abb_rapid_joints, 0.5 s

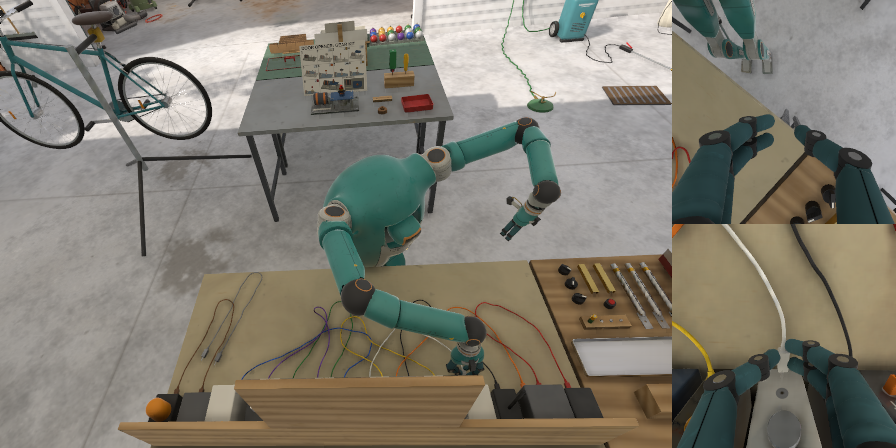R joints 111 51 -99 79 103 -68 -12, 593 -161 910, 11 1 -99, 49 87 6, 5, tips 0 -13 145, 12 9 146, -12 10 147. L joints 102 92 -79 116 115 -92 -44, 371 310 994, -22 -5 -98, -1 100 -5, 22, tips 0 20 146, 12 -18 147, -12 -19 146. Torso joints 450. Base. Camera 756 -613 2038, -59 33 -74, 57 81 -10
T_ROB_R: MoveAbsJ [111.3,50.9,-99.4,78.9,102.6,-68.2,-11.6], vmax, fine, tool0;
T_ROB_R: g_MoveTo 5.2;
T_ROB_R: Set_thumb [0.0,-12.5,144.7];
T_ROB_R: Set_index [11.5,9.2,146.2];
T_ROB_R: Set_middle [-11.5,10.5,146.7];
T_ROB_L: MoveAbsJ [101.6,91.8,-79.0,116.0,114.6,-91.6,-43.9], vmax, fine, tool0;
T_ROB_L: g_MoveTo 21.5;
T_ROB_L: Set_thumb [0.0,20.1,145.8];
T_ROB_L: Set_index [11.5,-18.3,146.7];
T_ROB_L: Set_middle [-11.5,-18.7,146.5];
Set_torso [449.7];
Set_base [0.0,0.0,0.0];

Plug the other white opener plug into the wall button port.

T_ROB_R: MoveAbsJ [111.3,49.8,-100.3,72.6,104.8,-67.9,-16.8], vmax, fine, tool0;
T_ROB_R: g_MoveTo 0.0;
T_ROB_R: Set_thumb [0.0,6.7,135.0];
T_ROB_R: Set_index [11.5,-5.4,139.3];
T_ROB_R: Set_middle [-11.5,-6.6,138.7];
T_ROB_L: MoveAbsJ [101.8,91.9,-78.8,116.1,114.7,-91.7,-43.9], vmax, fine, tool0;
T_ROB_L: g_MoveTo 21.6;
T_ROB_L: Set_thumb [0.0,20.2,145.8];
T_ROB_L: Set_index [11.5,-18.5,146.7];
T_ROB_L: Set_middle [-11.5,-18.2,146.6];
Set_base [0.1,-0.1,0.0];
